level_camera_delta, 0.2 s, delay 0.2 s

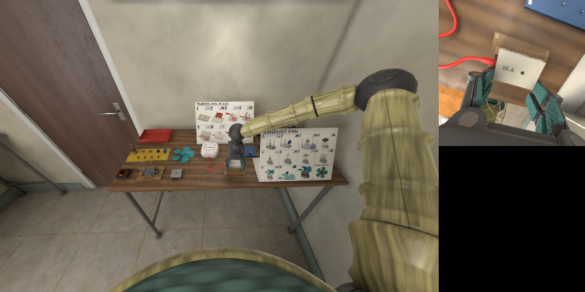R 91 647 559, 1 100 -10, 100 -1 5, 71. Camera 709, 0 66 75, 100 0 0

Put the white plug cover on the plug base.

R500502500500500500513
